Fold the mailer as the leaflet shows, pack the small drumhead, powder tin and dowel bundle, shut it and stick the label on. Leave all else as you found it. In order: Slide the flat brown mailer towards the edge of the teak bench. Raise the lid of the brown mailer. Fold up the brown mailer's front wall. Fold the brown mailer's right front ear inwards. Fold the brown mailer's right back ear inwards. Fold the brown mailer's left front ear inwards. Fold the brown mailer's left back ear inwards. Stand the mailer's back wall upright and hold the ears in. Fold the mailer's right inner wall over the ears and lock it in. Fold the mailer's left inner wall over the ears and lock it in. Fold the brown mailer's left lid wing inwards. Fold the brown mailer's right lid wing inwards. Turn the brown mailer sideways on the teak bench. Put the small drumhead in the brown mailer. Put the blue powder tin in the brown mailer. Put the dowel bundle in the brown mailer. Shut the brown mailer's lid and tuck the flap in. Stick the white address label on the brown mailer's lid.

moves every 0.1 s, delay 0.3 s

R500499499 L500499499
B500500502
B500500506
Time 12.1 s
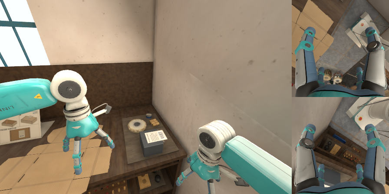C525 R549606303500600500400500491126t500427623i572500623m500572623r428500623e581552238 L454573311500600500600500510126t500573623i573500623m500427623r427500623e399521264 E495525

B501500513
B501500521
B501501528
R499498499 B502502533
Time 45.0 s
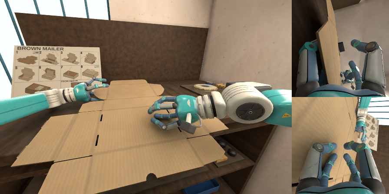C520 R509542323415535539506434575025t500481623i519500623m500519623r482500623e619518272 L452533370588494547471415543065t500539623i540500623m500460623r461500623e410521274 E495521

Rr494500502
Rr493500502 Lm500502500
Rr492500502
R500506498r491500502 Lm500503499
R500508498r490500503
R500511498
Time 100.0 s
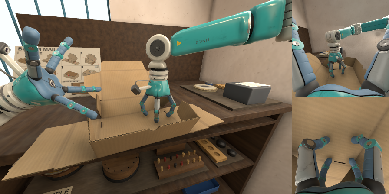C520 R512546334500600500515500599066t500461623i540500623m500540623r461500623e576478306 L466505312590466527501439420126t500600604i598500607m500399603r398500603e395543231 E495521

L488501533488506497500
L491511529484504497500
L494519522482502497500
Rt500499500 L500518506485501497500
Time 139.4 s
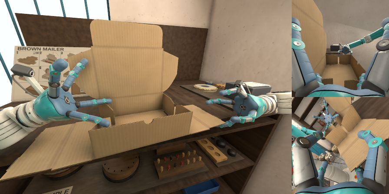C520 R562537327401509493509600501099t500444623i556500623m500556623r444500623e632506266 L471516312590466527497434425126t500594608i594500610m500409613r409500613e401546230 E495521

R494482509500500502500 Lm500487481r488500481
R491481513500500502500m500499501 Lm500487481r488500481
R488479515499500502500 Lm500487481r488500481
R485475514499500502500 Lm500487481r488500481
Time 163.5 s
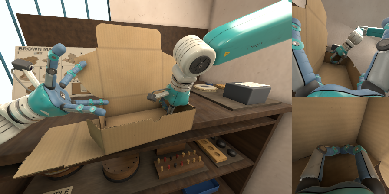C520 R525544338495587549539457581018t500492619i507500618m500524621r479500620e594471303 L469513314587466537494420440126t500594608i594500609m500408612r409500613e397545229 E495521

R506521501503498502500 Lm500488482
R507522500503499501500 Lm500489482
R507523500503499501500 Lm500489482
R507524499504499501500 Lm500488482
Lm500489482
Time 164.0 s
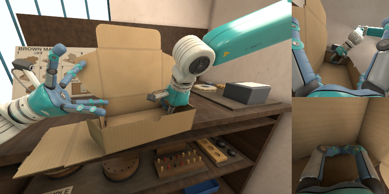C520 R525544338497587549539455581018t500492619i508500619m500524621r479500620e593471304 L469513314587466537494420440126t500594608i595500609m500408612r409500613e397545229 E495521

R507523499503500502500 Lm500489482r497500496
Lm500488482r497500496
R507523500 Lm500488482r497500496
Li502500498m500488482r496500496
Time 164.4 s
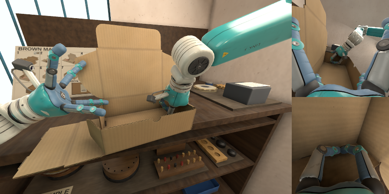C520 R525544338498587549537455581018t500492619i508500619m500524621r480500620e593471304 L469513314587466537494420440126t500594608i595500609m500408612r409500613e397545229 E495521

Lm500489482r496500496
Lm500489482
Lm500488482
Lm500488482
Lm500488482
Lm500489482r497500496
Lm500489482r497500496
Lm500489482r497500496
Lm500488482r496500496
Lm500488482r496500496
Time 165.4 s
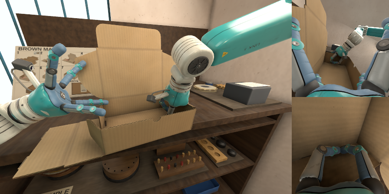C520 R525544338498587549538455581018t500492619i508500619m500524621r480500620e592471304 L468513314587466537494420440126t500594608i594500609m500408612r409500613e397545229 E495521

Li502500498m500489482
Lm500489482
Lm500489482
Lm500488482
Lm500488482
Lm500488482r497500496
Lm500489482r497500496
Lm500489482r497500496
Li503500497m500489482r496500496
Lm500488482r496500496
Lm500488482
Lm500488482
Li505500496m500489482
Lm500489482
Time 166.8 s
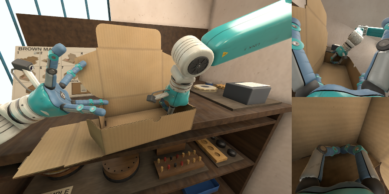C520 R525544338498587549538455581018t500492619i508500619m500524621r480500620e593471304 L468513314587466537494420440126t500594608i593500610m500408612r409500613e397545229 E495521

Lm500488482r497500496
Lm500488482r497500496
Lm500489482r497500496
Lm500489482r496500496
Lm500488482r496500496
Lm500488482
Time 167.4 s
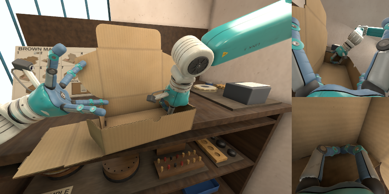C520 R525544338498587549538455581018t500492619i508500619m500524621r480500620e592471304 L469513314587466537494420440126t500594608i594500609m500408612r409500613e397545229 E495521

Lm500488482
Lm500489482
Lm500489482
Lm500488482
R507517500503499504500 L500507502499500500500m500488482r497500496
R505505502502498507500 L500509499502501502500m500488482r497500496
R505499503502498510500 L500510497505502503500i503500498m500488482r497500496
R506498503502498510500 L500510496506502503500i502500498m500488482r496500496
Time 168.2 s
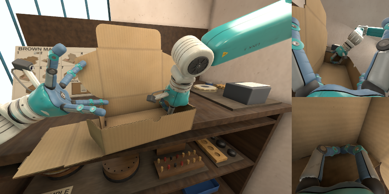C520 R525544338497587549538456582018t500492619i508500619m500524621r480500620e593471303 L469513314587466536494421440126t500594608i595500609m500408612r409500613e398545229 E495521

R505499502501497510500r506500498 L500510496508501503500m500488482r496500496
R504499502500497510500r506500497 L500512496511499504500m500488482
R504500502500498508500m500495498 L500512498510498504500i499500500m500488482
R503500502501499505500 L500509501505498503500m500488482
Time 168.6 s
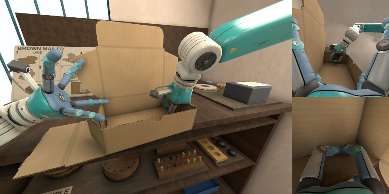C520 R526543338489588547541461582018t500491620i507500619m500523621r478500621e598471301 L469515311589465529495429430126t500594608i595500608m500408612r409500613e399546228 E495521

R502502502m500496498 L499509504503498503500i501500500m500489483r492500492
R502505502 L499508505502498502500i502500499m500490483r490500489
R502508501t500503498i495499497r505499498 L499508505502498502500m500490483r488500486
R502511501i495499497m500497499r504499498 Li499500500m500490483r487500484
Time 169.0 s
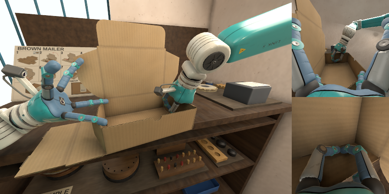C520 R526543338482587546543465583017t500491620i508500619m500522621r479500620e601471300 L470516310590465526498436423126t500594608i593500610m500406611r415500617e401547228 E495521

R502515501i495499497r504499498 Lm500490484r485500481
R502518501t500502499m500495498 Lm500491484r482500477
R502520501 Lm500491485r482500478
R502523501r504500499 Lm500492485r483500478
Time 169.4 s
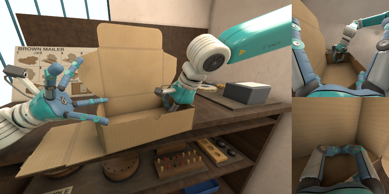C520 R526543338482587546542465584017t500491619i508500619m500522621r479500620e601472300 L470516311590465527500439421126t500594608i593500610m500405610r414500617e401547229 E495521

R502525501 Lm500492485r484500478
Ri496500498 Lm500492486r484500479
Lm500493486r484500479
Lm500493486r484500479
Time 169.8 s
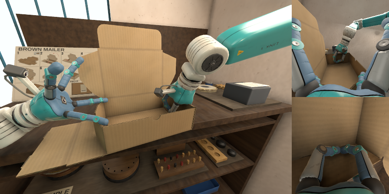C520 R526544339482588545542466584016t500492619i508500619m500522620r480500619e601472301 L469516312590465527500439421126t500594608i593500610m500404608r412500615e401547230 E495521

Lm500493486r484500479
Lm500493486r484500479
Lm500493486r484500479
Lm500493486r484500479
Lm500493486r484500479
R502523502t500501499i498500499m500498499r502500499 Lm500493486r484500479
R502522502t500499500i501500500m500501500r499500500 Lm500493486r484500479
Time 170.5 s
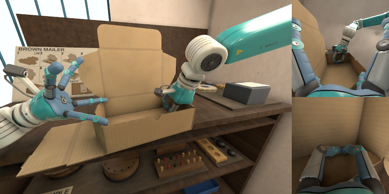C520 R526544339482588544541466585016t500492619i508500619m500521620r480500619e601472301 L469516312590465527500439421126t500594608i593500610m500403608r412500615e401547230 E495521

Rt500498500i502500500m500502500r498500500 Lm500493486r484500479
Rt500497500i503500500m500503500r497500500 Lm500493486r484500479
Rt500496500i504500500m500504500r496500500 Lm500493486r484500479
Lm500493486r484500479
Rt500497501i504500501m500501501r497500501 Lm500493486r484500479
Rt500492502i509500502r498500502 Lm500493486r484500479
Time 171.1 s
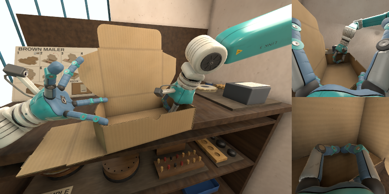C520 R526544338483589543541467585023t500488619i511500619m500525620r477500619e601472301 L469516312590465527500439421126t500594608i593500610m500403608r412500615e401547230 E495521

Rt500491503i510500504m500499502r499500503 Lm500493486r484500479
Rt500492502i509500503m500498501r501500502 Lm500493486r484500479
Rt500495501m500499501 Lm500493486r484500479
Rt500497501i503500501m500499501r501500501 Lm500493486r484500479
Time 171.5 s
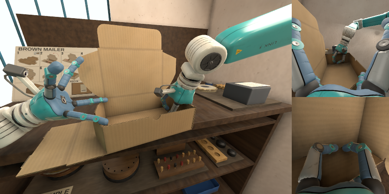C520 R526544338483589542541468585030t500482621i517500620m500526621r474500621e601472301 L469516312590465527500439421126t500594608i593500610m500403608r412500615e401547230 E495521

Lm500493486r484500479
Rt500497501 Lm500493486r484500479
Rt500497502 Lm500493486r484500479
Rt500496502 Lm500493486r484500479
Lm500493486r484500479
R502521503506501501500t500495502 Lm500493486r484500479
R503521503508501499500 Lm500493486r484500479
R503521504509501497500t500494502 Lm500493486r484500479
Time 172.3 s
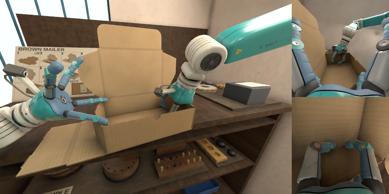C520 R526544338482589542541468585034t500477622i524500623m500525623r475500623e601472301 L469516312590465527500439421126t500594608i593500610m500403608r412500615e401547230 E495521

R504522504509501497500 Lm500493486r484500479
R504523504509502496500 Lm500493486r484500479
R505523504508502496500 Lm500493486r484500479
R504523504507502497500 Lm500493486r484500479
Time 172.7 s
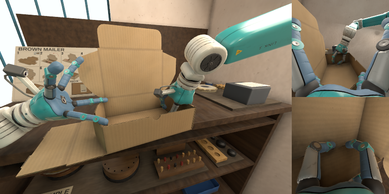C520 R526544339485588546539463584036t500476623i524500623m500525623r475500623e600472301 L469516312590465527500439421126t500594608i593500610m500403608r412500615e401547230 E495521

Rt500495502 Lm500493486r484500479
Lm500493486r484500479
Lm500493486r484500479
Lm500493486r484500479
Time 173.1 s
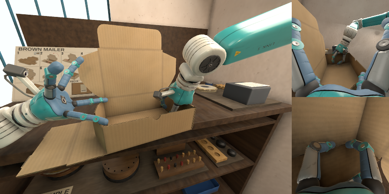C520 R526543339488587548537459583036t500476623i524500623m500525623r475500623e599472302 L469516312590465527500439421126t500594608i593500610m500403608r412500615e401547230 E495521

Lm500493486r484500479
Lm500493486r484500479
Rt500494503 Lm500493486r484500479
Lm500493486r484500479
Lm500493486r484500479
Lm500493486r484500479
Lm500493486r484500479
Lm500493486r484500479
Lm500493486r484500479
R504524504506503499500t500493503 Lm500493486r484500479
Lm500493486r484500479
Lm500493486r484500479
Lm500493486r485500479
Lm500493486r485500479
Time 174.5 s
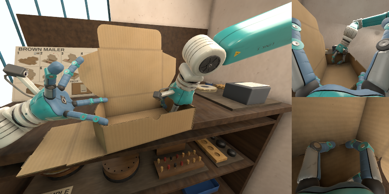C520 R527543339488586549537458583036t500476623i524500623m500525623r475500623e599472302 L469516312590465527500439421126t500594608i593500610m500403608r412500615e401547230 E495521

Lm500493486r485500479
Rt500492502 Lm500493486r485500479
Lm500493486r485500479
Lm500493486r485500479
R503524503 Lm500493486r485500479
Lm500493486r485500479
Lm500493486r485500479
Lm500493486r485500479
Rt500492503 Lm500493486r485500479
Lm500493486r485500479
Lm500493486r485500479
Rt500493503 Lm500493486r485500479
Lm500493486r485500479
Lm500493486r485500479
Lm500493486r485500479
Lm500493486r485500479
Lm500493486r485500479
Lm500493486r485500479
Lm500493486r485500479
Lm500493486r485500479
Lm500493486r485500479
Lm500493486r485500479
Lm500493486r485500479
Lm500493486r485500479
Lm500493486r485500479
Rt500498502i498500500m500498500r503500500 Lm500493486r485500479
R504520503504502500500t500509501i489500500m500489500r511500500 Lm500493486r485500479
R504515502502502502500t500511500i488500500m500488500r512500500 Lm500493486r485500479
R503508502502503503500t500511500i488500500m500488500r512500500e505506498 Lm500493486r485500479
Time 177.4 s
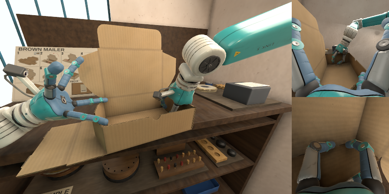C520 R527543339488586549537458583036t500476623i524500623m500525623r475500623e599472302 L469516312590465527500439421126t500594608i593500610m500403608r412500615e401547230 E495521

R503503502502502504500t500505497i493500496m500493496r508500496e504502498 Lm500493486r485500479
R502502503t500513491i483500488m500481487r518500488 Lm500493486r485500479
R502502502503501502500t500521484i473500478m500471477r527500478 Lm500493486r485500480
Rt500520486i473500479r526500479 Lm500492486r485500480
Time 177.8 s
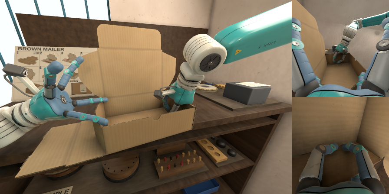C520 R527544338487588546539462584019t500484625i514500624m500516625r485500624e599471301 L470516311590465527500439421126t500594608i593500610m500403608r411500615e401547229 E495521

Rt500518488m500474481r525500481 Lm500492485r485500479
Lm500492485r485500479
R501501502 Lm500492486r485500480
Lm500492486r485500480
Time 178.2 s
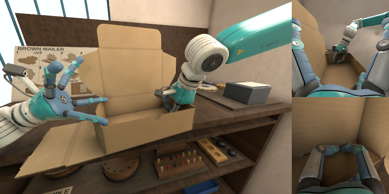C520 R527544338486588546540462583011t500488621i512500621m500513621r489500621e600471301 L470516311590465527500439421126t500594608i593500610m500404609r411500614e401547229 E495521

Lm500492486r485500480
Lm500492486r485500480
Lm500492485r485500479
Lm500492485r485500479
Lm500492486r485500480
Lm500492486r485500480
Lm500492485r485500479
Lm500492485r485500479
R501503502 Lm500492485r485500479
R502506502503500500500 Lm500492485r485500479
R503508502 Lm500492486r485500480
R503510503 Lm500492486r485500480
R504513503503501499500 Lm500492486r485500480
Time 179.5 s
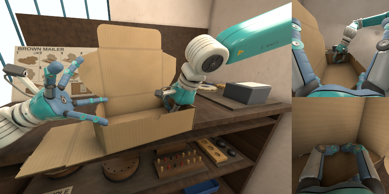C520 R527544339486587546540462583011t500488621i512500621m500513621r489500621e600471301 L470516311590465527500439421126t500594608i593500610m500404609r411500614e401547229 E495521

R505515503 Lm500492486r485500480
R505517503 Lm500493486r485500480
R506519504503502499500 Lm500493486r485500480
R506520504 Lm500493486r485500479
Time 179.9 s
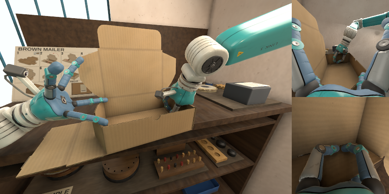C520 R527544339486587547539461584012t500487621i512500621m500513621r489500620e600471301 L469516312590465527500439421126t500594608i593500610m500403608r411500615e402547229 E495521

Lm500493486r485500479
Lm500493486r485500479
Lm500493486r485500479
Lm500493486r485500479
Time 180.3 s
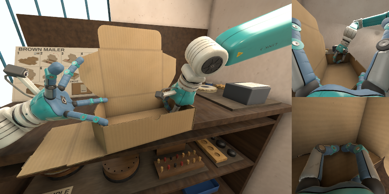C520 R527544339486587547538461584012t500487621i512500621m500513621r489500620e600471301 L469516312590465527500439421126t500594608i593500610m500403608r411500615e402547230 E495521

Lm500493486r485500479
Lm500493486r485500479
Rt500517489i475500482m500475482r523500483 Lm500493486r485500479
Rt500513492i481500487m500481487r517500488 Lm500493486r485500479
R506521504t500509495i486500491m500486491r513500492 Lm500493486r485500479
Rt500507497i489500494m500489494r509500495 Lm500493486r485500479
R506522504t500505497i491500495m500491495r507500496 Lm500493486r485500479
Rt500504498i493500497m500493497r506500497 Lm500493486r485500479
Ri494500497m500494497r504500498 Lm500493486r485500479
Rt500503499i495500498m500495498 Lm500493486r485500479
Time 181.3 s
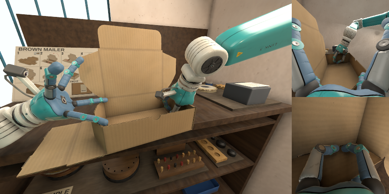C520 R527544339486587546538462584013t500487621i513500621m500513621r489500620e600471301 L469516312590465527500439421126t500594608i593500610m500403608r411500615e402547230 E495521

Rm500496498r503500499 Lm500493486r485500479
Ri496500498 Lm500493486r485500479
Rt500503499r502500499 Lm500493486r485500479
Lm500493486r485500479
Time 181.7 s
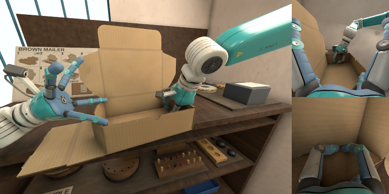C520 R527545339485587546538462584013t500486621i513500621m500513621r489500620e600471301 L469516312590465527500439421126t500594608i593500610m500403608r411500615e401547230 E495521

Rt500502499i496500499m500497499 Lm500493486r485500479
Lm500493486r485500479
Lm500493486r485500479
Lm500493486r485500479
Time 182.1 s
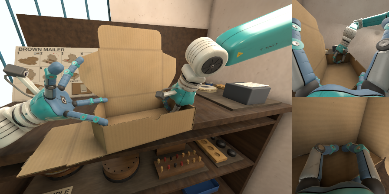C520 R527545339485587546538462584014t500486621i513500621m500513620r488500620e601471301 L469516312590465527500439421126t500594608i593500610m500403608r411500615e401547230 E495521

Lm500493486r485500479
R505521503r501500500 Lm500493486r485500479
R505521503505504498500 Lm500493486r485500479
R505521504506504499500 Lm500493486r485500479
R505522504506504499500 Lm500493486r485500479
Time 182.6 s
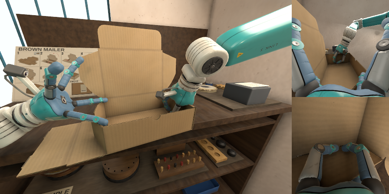C520 R527545339485587546538462584014t500486621i514500621m500513621r488500620e601472301 L469516312590465527500439421126t500594608i593500610m500403608r411500615e401547230 E495521

R504522504506504499500 Lm500493486r485500479
R504522505507504499500 Lm500493486r485500479
Lm500493486r485500479
Lm500493486r485500479
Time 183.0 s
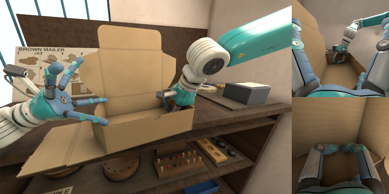C520 R527545339484587547538461584014t500485621i514500621m500513620r488500620e601472301 L469516312590465527500439421126t500594608i593500610m500403608r411500615e401547230 E495521

Lm500493486r485500479
Lm500493486r485500479
Lm500493487r485500480
Lm500493486r485500479
Lm500493486r485500479
Lm500493486r485500479
R505523505507505498500 Lm500493487r485500480
R505523505508505498500 Lm500493487r485500480
R506523505508505497500 Lm500493486r485500479
R506524505508505496500 Lm500493486r485500479
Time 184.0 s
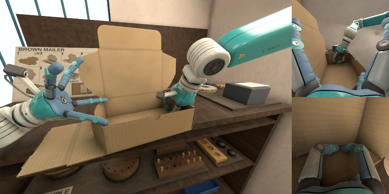C520 R527545340483586548538461584014t500485621i513500621m500513620r488500620e601472301 L469516312590465527500439421126t500594608i593500610m500403608r411500615e401547230 E495521

R506524505508505496500 Lm500493486r485500479
R507525506508506496500 Lm500493487r485500480
Lm500493487r485500480
Lm500493487r485500480
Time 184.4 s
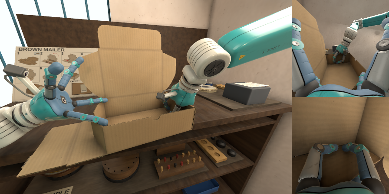C520 R527545340484585550536458583015t500484621i514500621m500512620r488500620e601472301 L469516312590465527500439421126t500594608i593500610m500403608r411500615e401547230 E495521

Lm500494487r485500480
Lm500494487r485500480
Lm500494487r485500480
Lm500494487r485500480
Lm500494487r485500480
Lm500494487r485500480
L501512503498500501500m500494487r485500480
R507526504506507499500 L503512503497501501500m500494487r485500480
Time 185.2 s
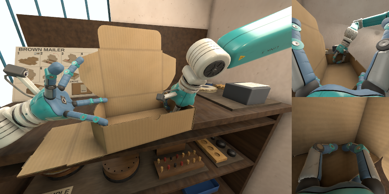C520 R528544340485585551535456583015t500483622i514500622m500512620r489500620e601472301 L469516312590465527500439420126t500594608i593500610m500403607r411500615e401547230 E495521

L504512503m500493487r485500480
R507526503505507499500 L505512502497501500500m500493486r486500480
R507526502505507499500 L505512502496502500500m500493486r486500480
L506512502m500493486r486500480
R506525502505506499500 L504512501496501500500m500493486r486500480
